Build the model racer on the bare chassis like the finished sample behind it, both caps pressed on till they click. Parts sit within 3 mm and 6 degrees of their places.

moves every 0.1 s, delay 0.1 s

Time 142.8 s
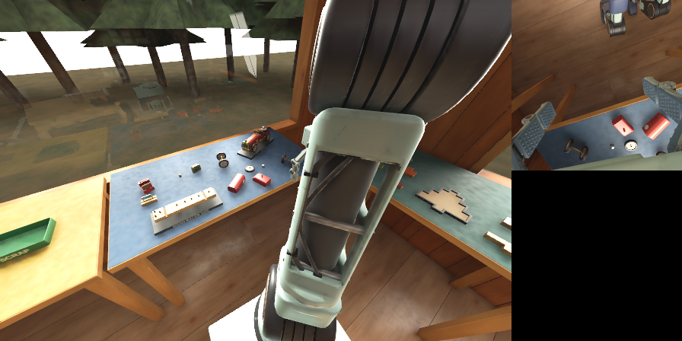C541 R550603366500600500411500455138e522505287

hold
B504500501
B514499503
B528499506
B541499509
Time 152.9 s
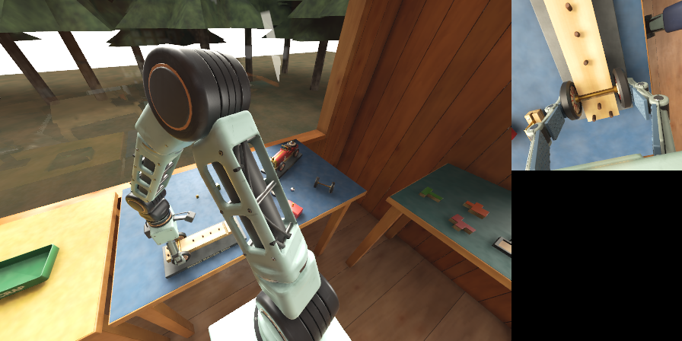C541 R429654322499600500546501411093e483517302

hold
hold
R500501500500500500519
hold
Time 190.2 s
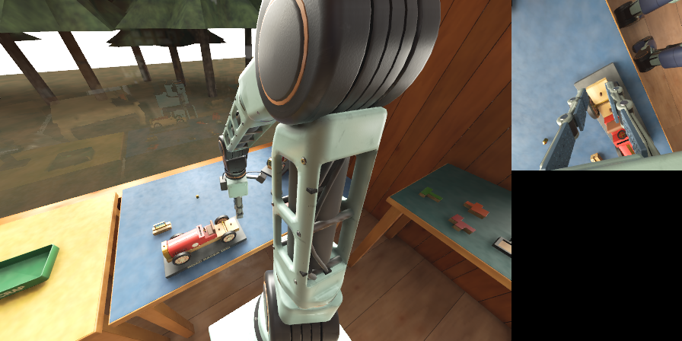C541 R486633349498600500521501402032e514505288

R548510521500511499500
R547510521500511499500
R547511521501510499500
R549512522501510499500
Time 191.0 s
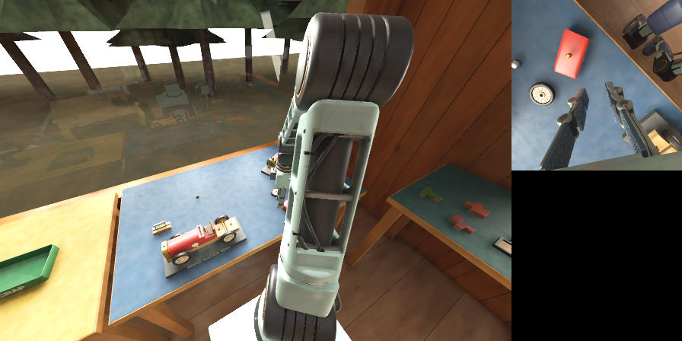C541 R528642367499600500489500401032e524511304

R529508513501507499500
R518505509
R509503505500502499500
R504501501
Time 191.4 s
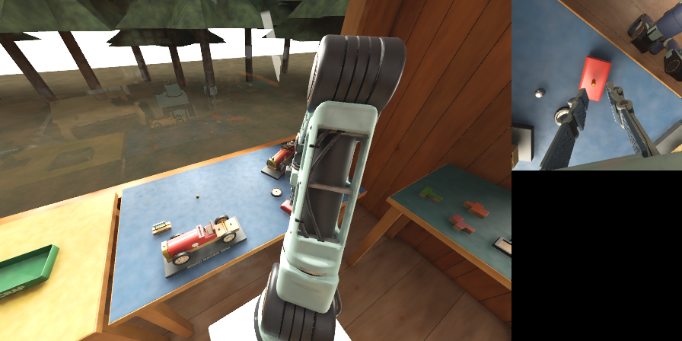C541 R542646373499600500479500402032e530515311

R501500500
hold
hold
R499510500
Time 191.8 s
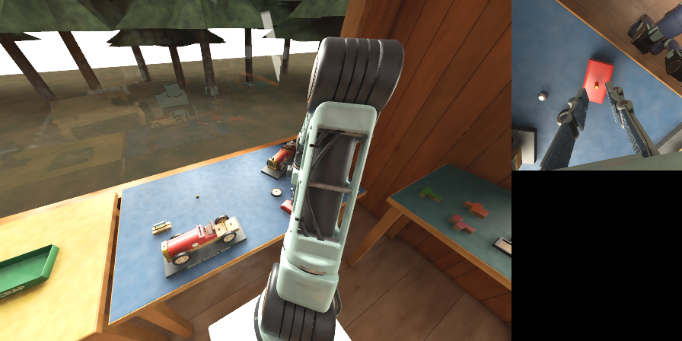C541 R543646373499600500478500402032e530515311

R499520500
R500521500
R500515500501499500500
R500509499
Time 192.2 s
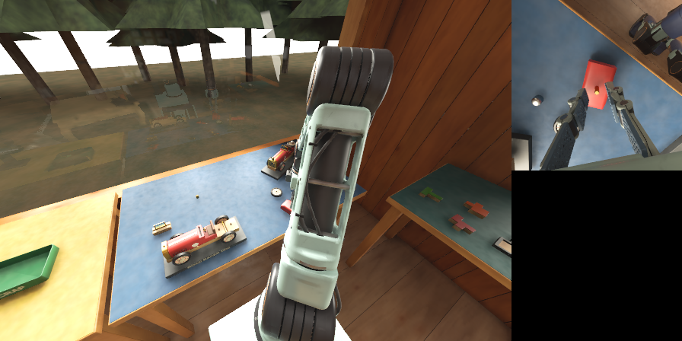C541 R543654373499600501479501402032e531518316

R500507499500500500468
hold
hold
hold
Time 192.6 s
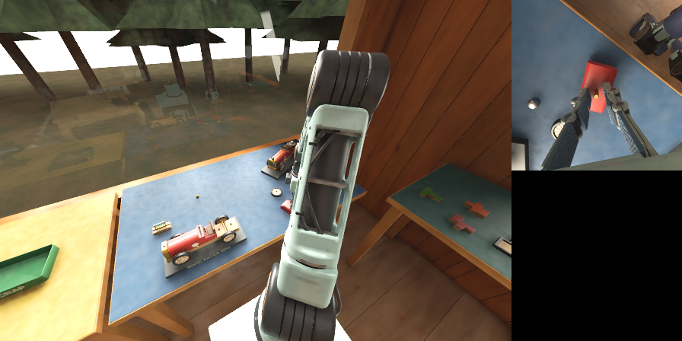C541 R543656373499600501479500402017e531519317

hold
hold
R499498500
R498490500500501500500
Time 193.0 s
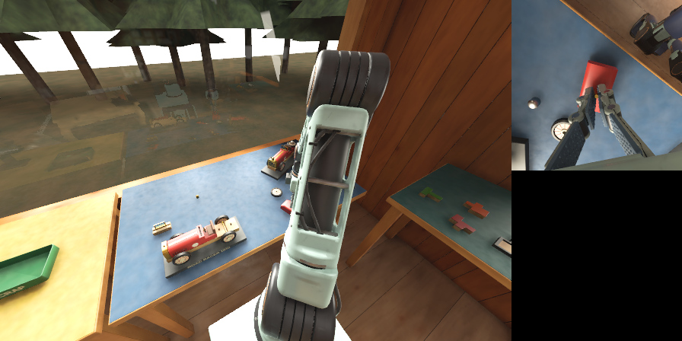C541 R543655373499600501479500402007e531518317

R494481498500504500500
R482476493500514500500
R469476487500524500500
R458477482499532500500
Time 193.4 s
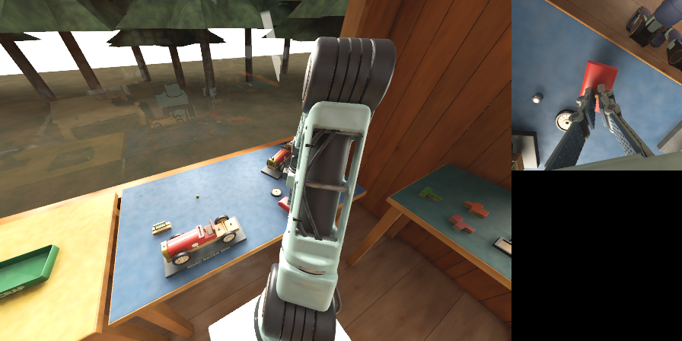C541 R535646370500600501460501409007e525513309

R452478479499537500500
R449480478499539500500
R448482478500540501500
R449484479500540501500
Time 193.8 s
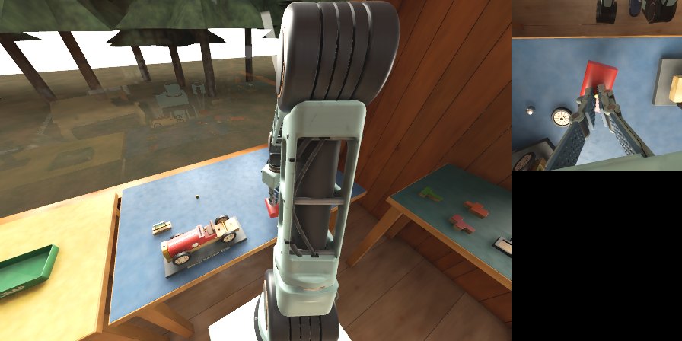C541 R513637361500600502417501445007e515507296

R448484478499541501500
R449485479499540501500
R448485479500541501500
R448486478500540501500
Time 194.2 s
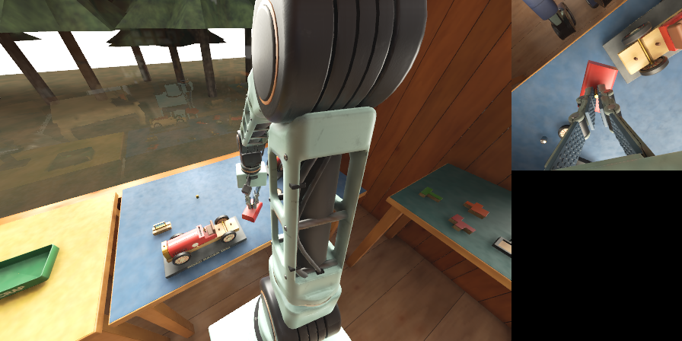C541 R491630352501600502400501503007e511505286

R451487479500539501500
R459490484500533501500
R471493489499523501500
R483496494499514501500
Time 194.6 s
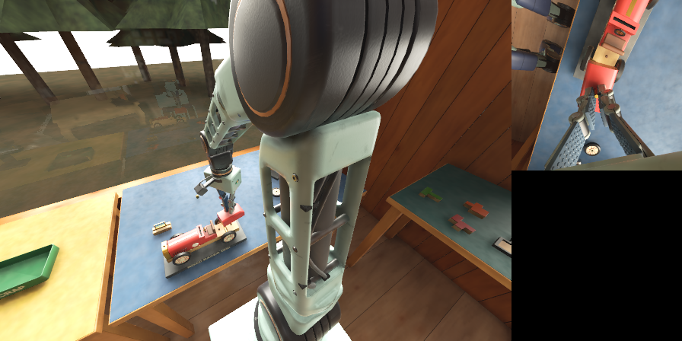C541 R473626344501600501412500548007e509504282

R491498496500507501500
R496499498500503501500
hold
hold
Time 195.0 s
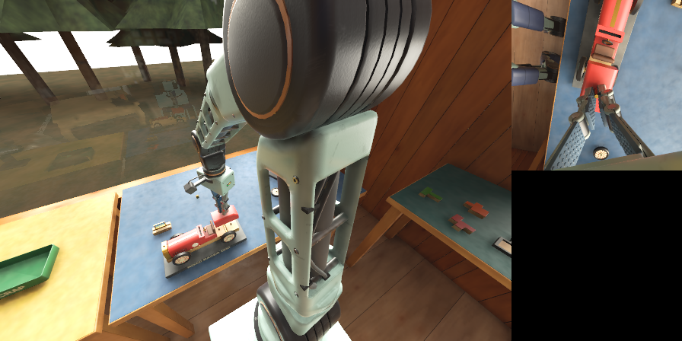C541 R470625343500600501416499554007e509504282

hold
R500509500
R500518500
R500523500
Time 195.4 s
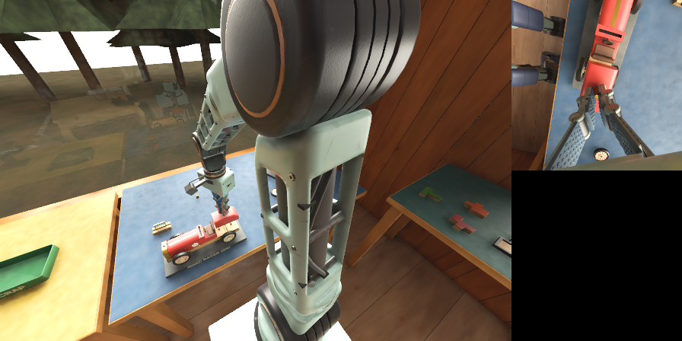C541 R470629343500600501416499554007e507505284

R500521500
R500518500
R499514499
R499511499
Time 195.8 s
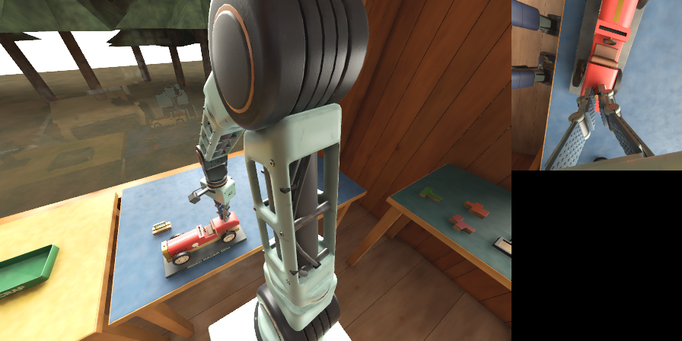C541 R470637343500600501416500554007e505506288

R499508500
R500507500
R500505500
R500503500
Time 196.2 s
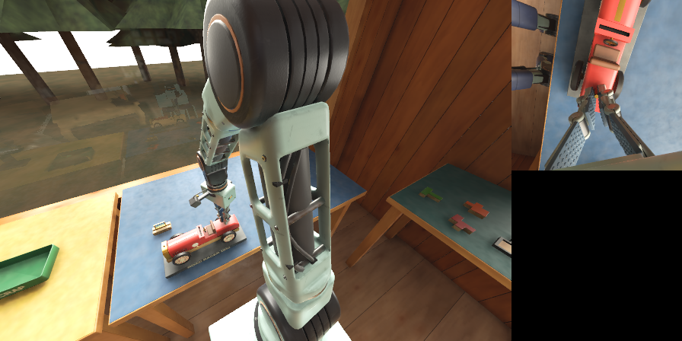C541 R470641343500600501416499554007e503507291

hold
hold
R501500500500500500517
hold
hold
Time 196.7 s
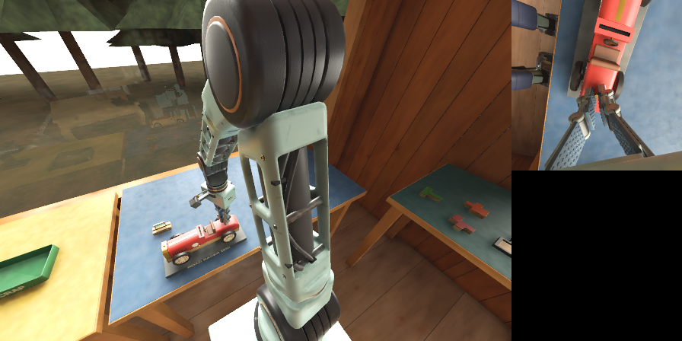C541 R470641343500600501416499554011e503507292

hold
hold
hold
R499493500
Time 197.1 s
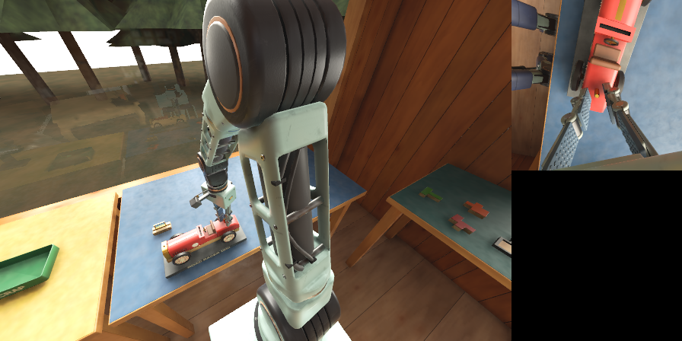C541 R470641343500600501416499554024e503507292

R499480500
R491473500500502500504
R479476501500505500500
R465485503500507499500
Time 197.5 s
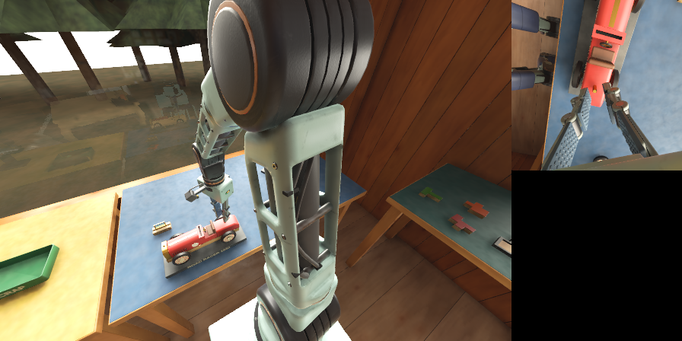C541 R466632343500600501418499557028e504506287

R453493504500510499500
R447500504500511500500
R446505504500511501500
R447509504500512501500
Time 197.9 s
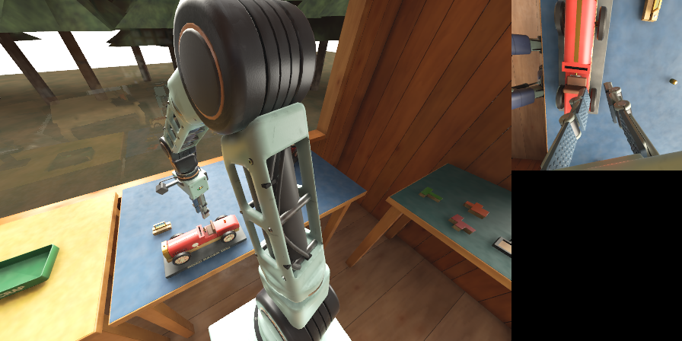C541 R444631345501600501427500569028e494510293

R447512504500512501500
R447514504500511501500
R448515504501511501500
R450517504501511501500e467524515
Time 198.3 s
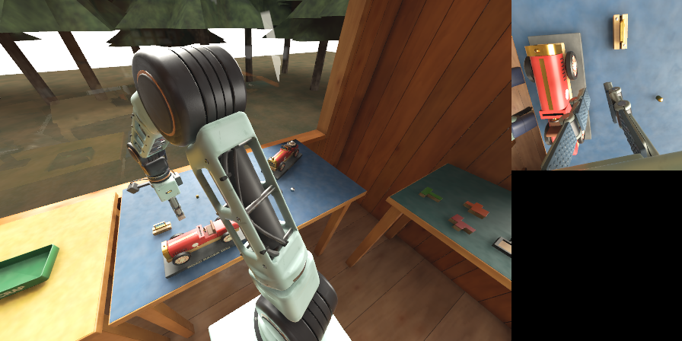C541 R424635346501600500439500579028e482516299

R450519504500511501500
R456520504500509501500
R465519503501507501500
R477515502501505501500
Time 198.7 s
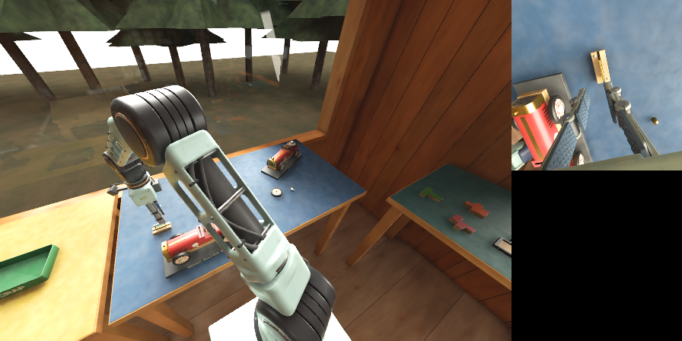C541 R402645348502600500452500588028e465530305

R489510502
R496506502
hold
R500500500
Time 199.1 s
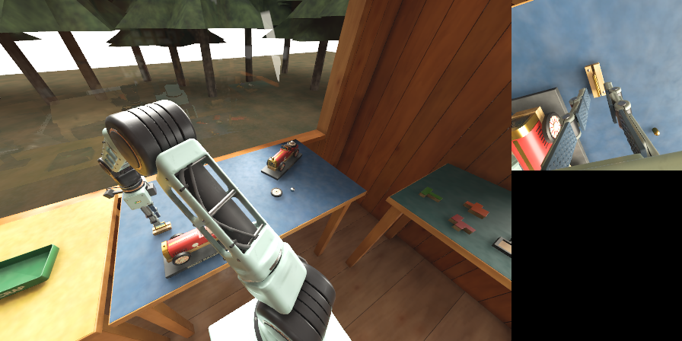C541 R399648348501600501454500589028e462533306

hold
hold
R500511500
R500521499501500501500
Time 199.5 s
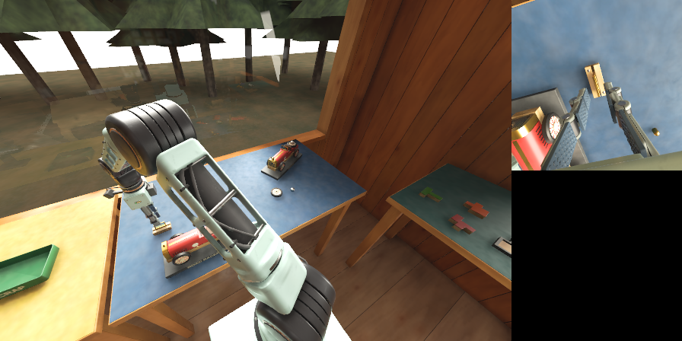C541 R399649348501600501454499589028e461534306

R500522499
R500516500
R500511500
R500507500500500500472
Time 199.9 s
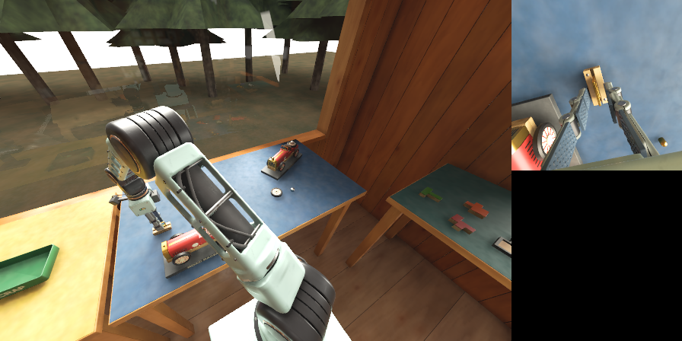C541 R399657348500600502454498589028e460536307

hold
hold
R500500500
hold
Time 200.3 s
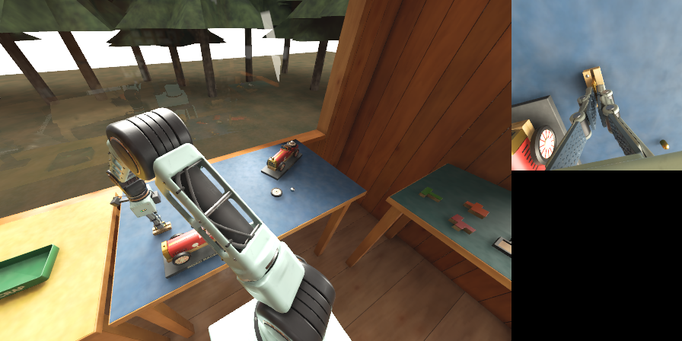C541 R399658348500600502454498589003e459537307

hold
R500498500
R500489500
R502478500500498500500
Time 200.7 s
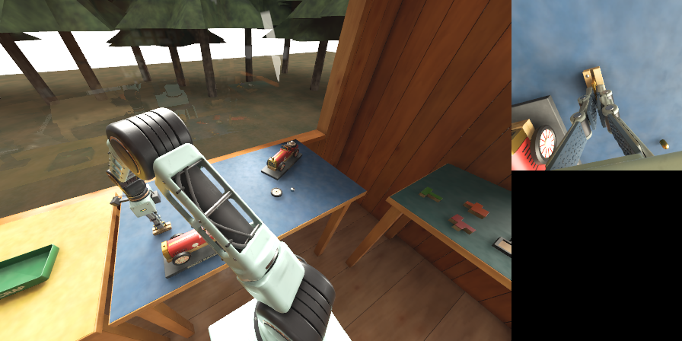C541 R399657348500600502454498589003e459537307

R510471497500491500500
R520468493499482500500
R533465490499470500500
R542465487500462499500
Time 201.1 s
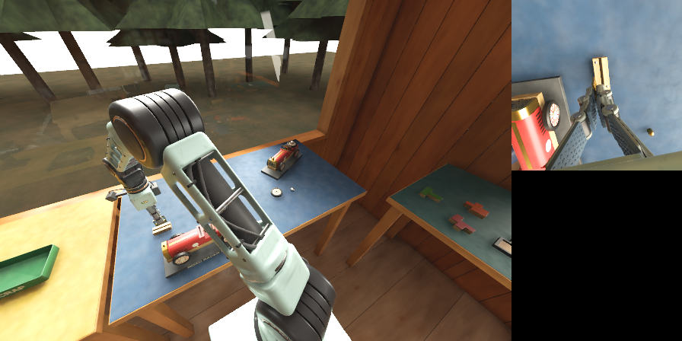C541 R408642345499600502432498573003e471525304

R545469485500459499500
R546473484499458498500
R546477485499458498500
R546480486499458499500
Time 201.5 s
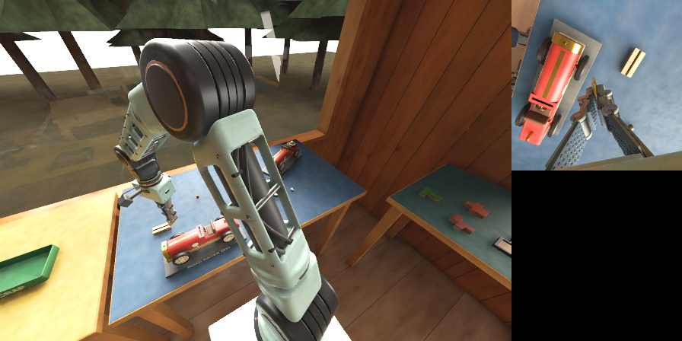C541 R425631340499600502404498527003e485515299

R545486486499460499500
R542492486500462498500
R533500489500469498500
R524507492500477499500
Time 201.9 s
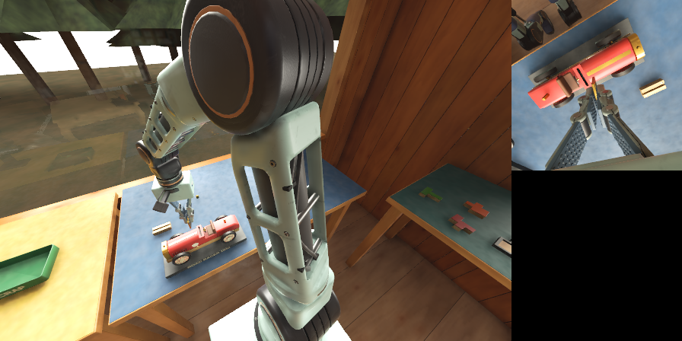C541 R443626334499600502405499470003e500507289

R513511496499487499500
R506509498
R501505499
R500502500500500500500
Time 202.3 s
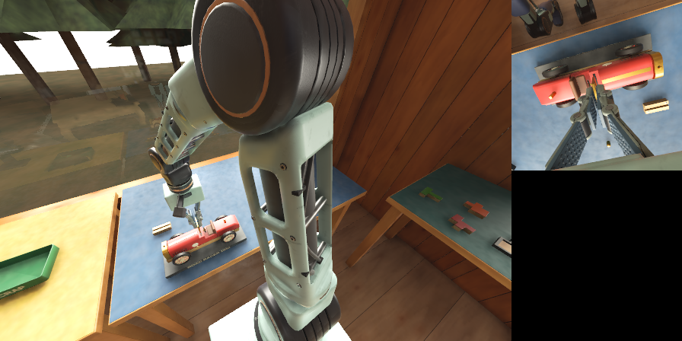C541 R449630332500600501411500455003e503506287

hold
hold
R500505500
R500511500
R500513500
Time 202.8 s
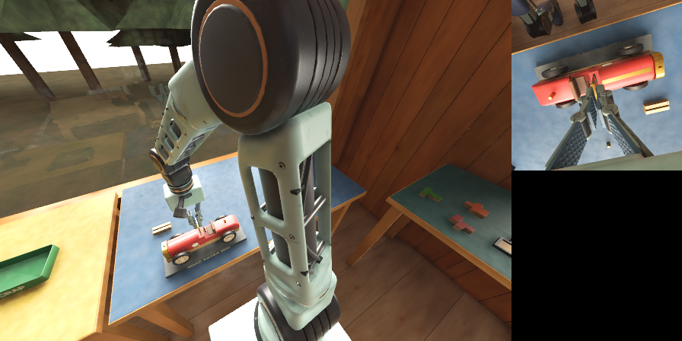C541 R449631332500600501411500455003e502506288

R500511500
R500509500
R500507500
R500505500
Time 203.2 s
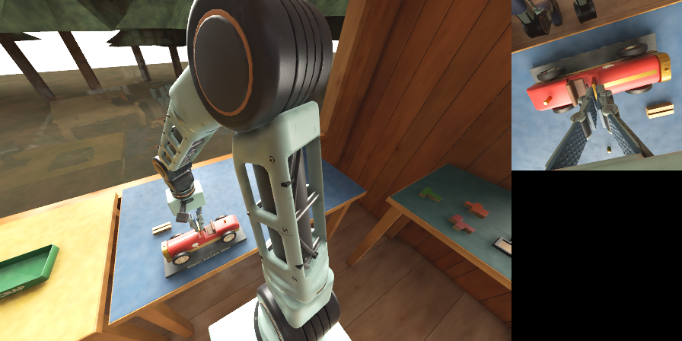C541 R449636332500600501411500455003e501507291

R500504500
hold
hold
R500501500500500501512
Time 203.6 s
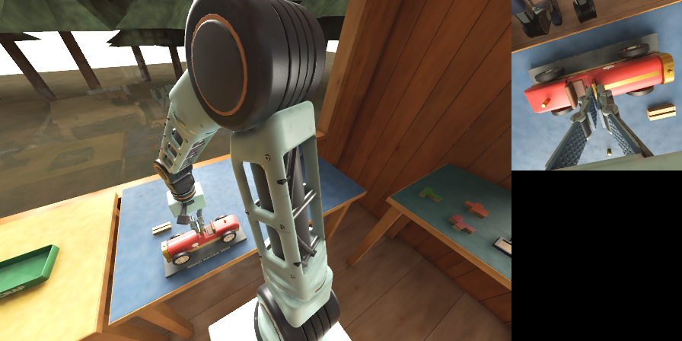C541 R449637332500600501411500455003e500508292

hold
hold
hold
R500498500
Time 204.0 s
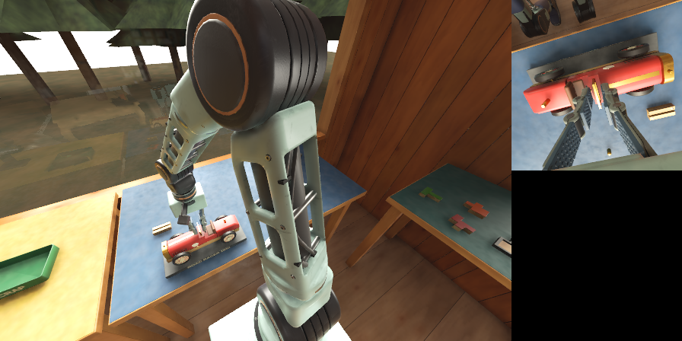C541 R449637332499600501411499455018e500508292

R500487501
R502476502500500500540
R511475509500500500540
R521480518500500499540
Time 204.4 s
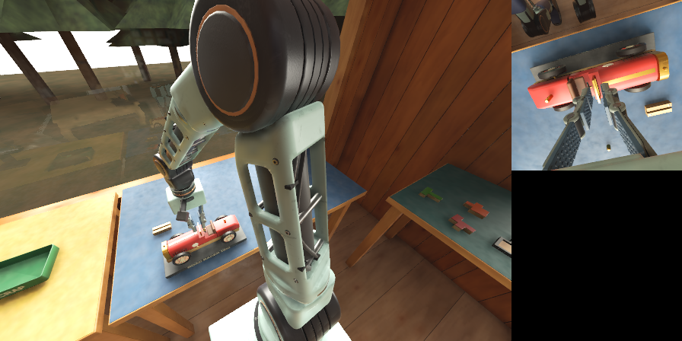C541 R449631333499600501411499454022e504506287

R530489528500500499540
R537496533500500500540
R540501535500500500531
R541505535
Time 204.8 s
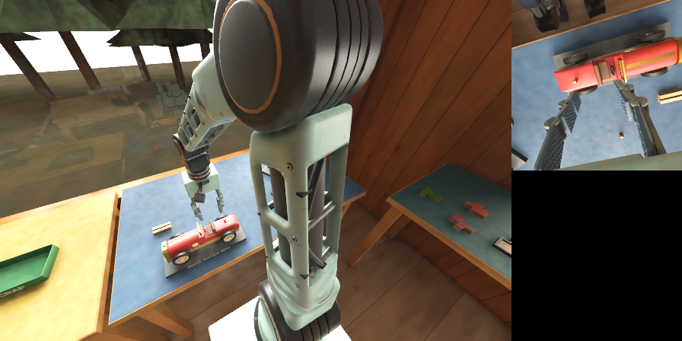C541 R461626343499600501411500454067e507505287

R541508536
R540509535
R540510536
R539512535
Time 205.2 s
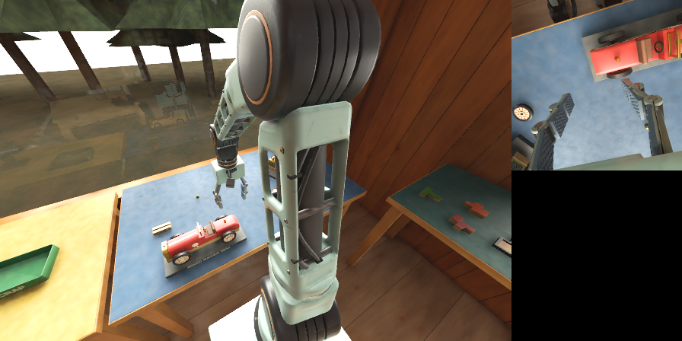C541 R479629359499600501411499454084e509507294

R539513535e511510527
R539514534
R539515534
R538516534
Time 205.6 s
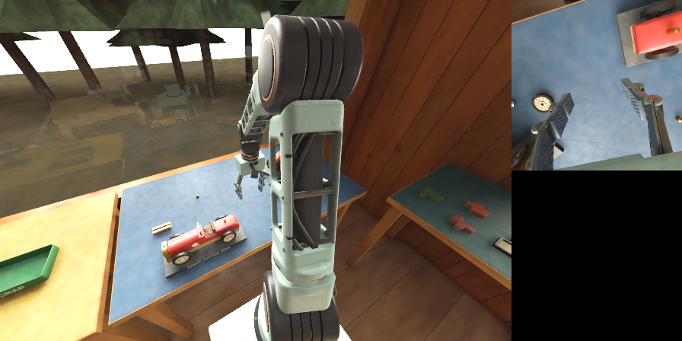C541 R499636376499600501411500454084e515513309

R538518533
R538520533
R537522532
R534524531
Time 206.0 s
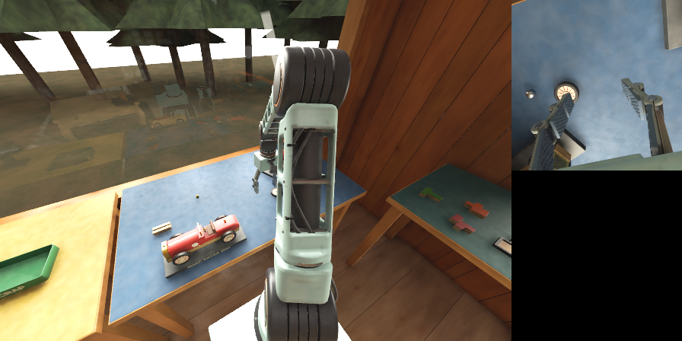C541 R515644391499600501411500454084e521521323

R528524526
R521523519
R512517510
R504510504
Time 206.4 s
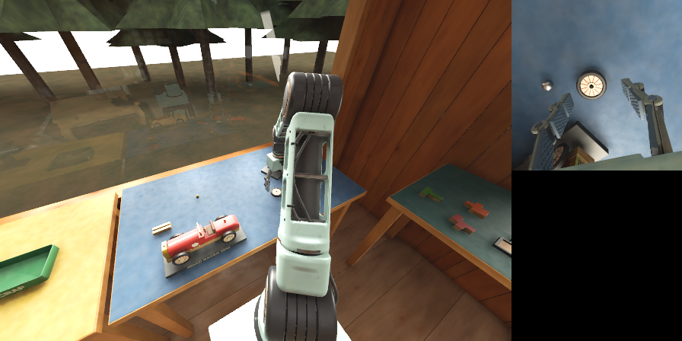C541 R527654400499600500411500454084e525530332

R501504501
hold
hold
hold
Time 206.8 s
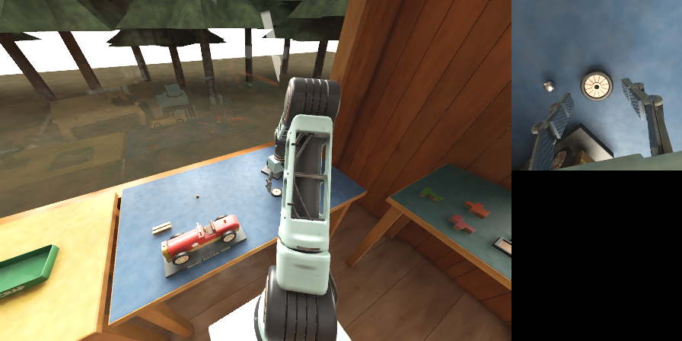C541 R527656401500600501411500454084e525530332

hold
hold
hold
R500511500500501500500
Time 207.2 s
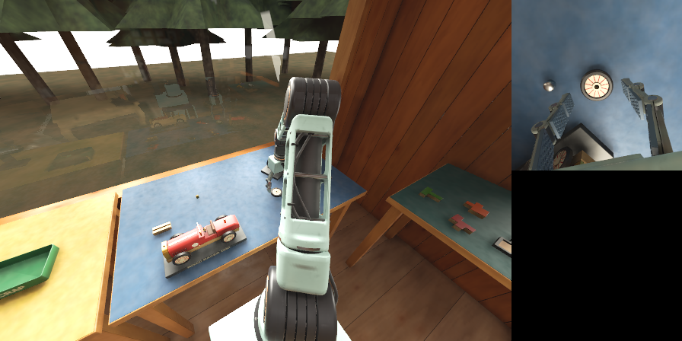C541 R527656401500600501411500454084e525530332

R500521500
R499520500
R499511500
R500505500500500500500
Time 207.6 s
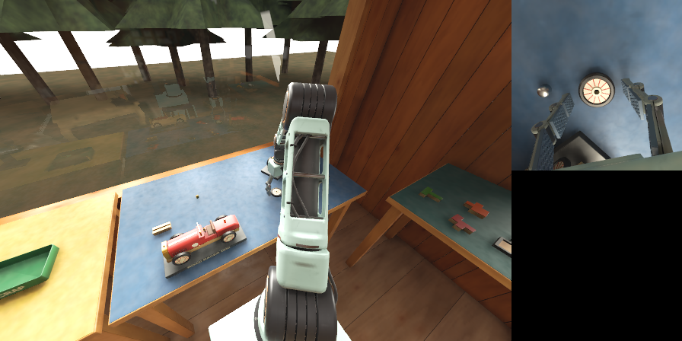C541 R527663401500600501411500455084e525534335

hold
hold
R500500500500500500466
hold
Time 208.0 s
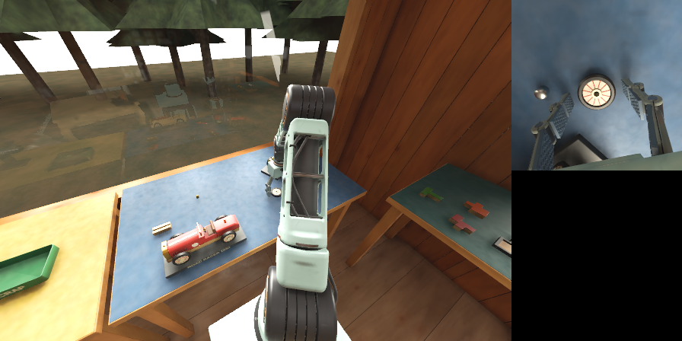C541 R527664401500600501411500455084e525534336

hold
hold
hold
hold
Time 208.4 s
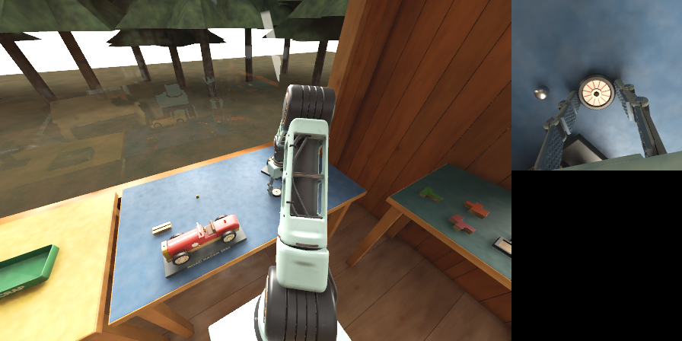C541 R527664401500600501411500455061e525534336

R500498500
R499490499500501500500
R496480496500502500500
R487472487500505500500
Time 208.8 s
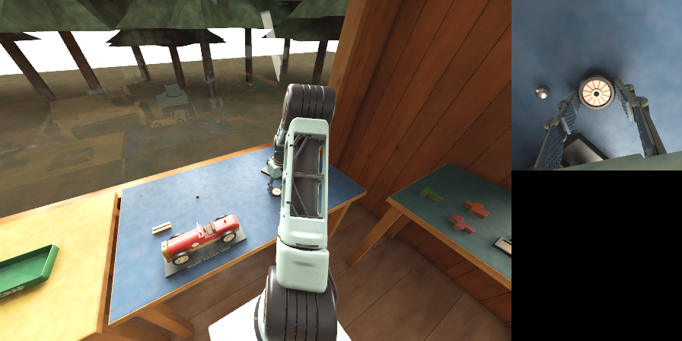C541 R527661401500600501410500456061e525531333

R478469478500508500500
R472470471499511500500
R468471467499512500500
R467473466499513500500
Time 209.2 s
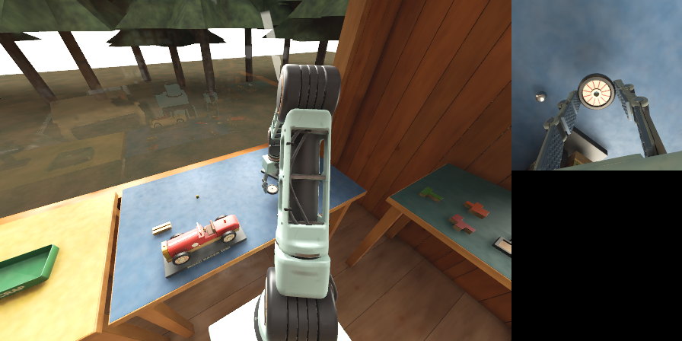C541 R518649392500600502406500466061e520522324

R466474466499513500500
R465476465499513500500
R465477465499513501500
R465478464499514501500
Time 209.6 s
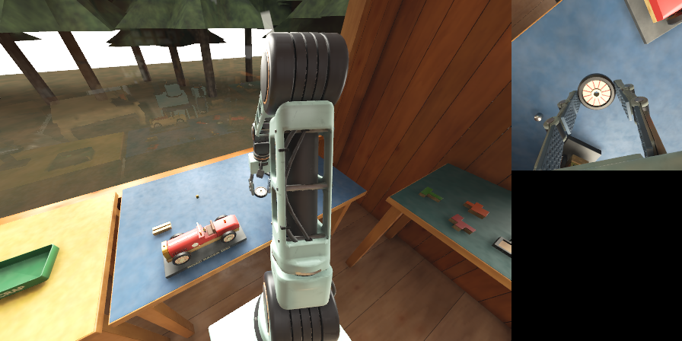C541 R502637376500600502401500488061e512511305

R464480463499514500500
R463483463499514500500
R463486463499514500500
R463490462500515501500
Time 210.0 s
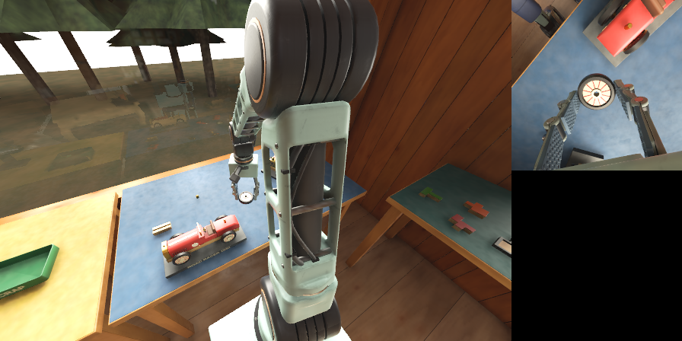C541 R486628359500600502400500509061e509506290

R464496463500515501500
R470506470499512501500
R479515480499508500500
R489516489499504500500
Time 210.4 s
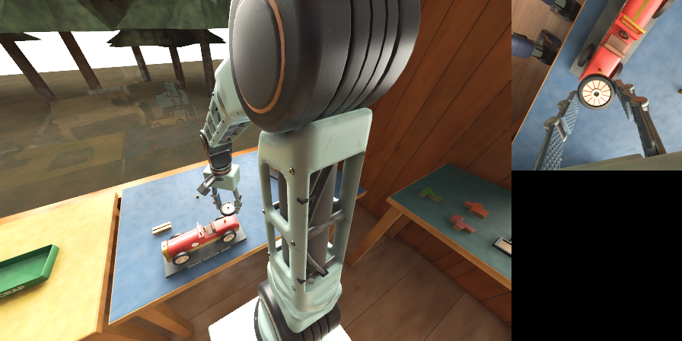C541 R472629345500600502404500528061e508505285

R496511496
R500506500
hold
R500500500
